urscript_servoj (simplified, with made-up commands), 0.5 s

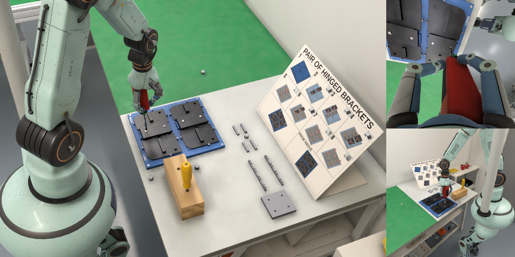R joints -37 15 130 -2 33 -125, 270 221 968, -5 0 -100, -96 28 5, 33, tips 0 -18 143, 26 8 145, -26 11 145. Torso joints 310. Base. Camera 72 -754 1927, 24 63 -74, 93 -36 -1
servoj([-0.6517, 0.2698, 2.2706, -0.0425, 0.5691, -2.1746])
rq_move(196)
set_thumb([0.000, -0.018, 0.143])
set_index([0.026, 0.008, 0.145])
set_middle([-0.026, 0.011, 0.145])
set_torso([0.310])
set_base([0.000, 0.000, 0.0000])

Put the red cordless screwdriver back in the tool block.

servoj([-0.6242, 0.1345, 2.2515, -0.0307, 0.7205, -2.1628])
rq_move(223)
set_thumb([0.001, -0.002, 0.134])
set_index([-0.006, -0.004, 0.127])
set_middle([0.008, -0.002, 0.126])
